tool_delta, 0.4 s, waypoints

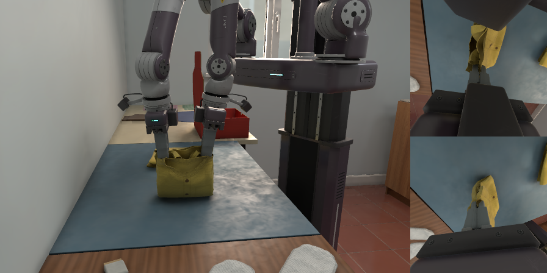R -107 252 802, 7 98 16, 3 -17 99, 4. L 5 251 817, -16 99 3, -13 -5 99, 5. Base. Camera 403, 0 25 97, 100 -1 0

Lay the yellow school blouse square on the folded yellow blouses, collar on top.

R499540417503498502496 L515529414504493500495 B500500500
